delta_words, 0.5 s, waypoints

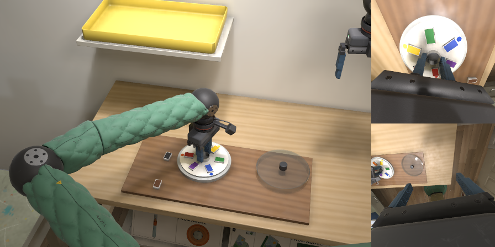R 437 710 965, 0 100 0, 100 0 -7, 110. L 32 1044 1011, 0 100 0, -56 0 -83, 33. Camera 1096, -2 67 74, 100 2 0

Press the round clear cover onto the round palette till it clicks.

R right 0 tipaway 0 L right 1 up 4 tipaway 0 open 11
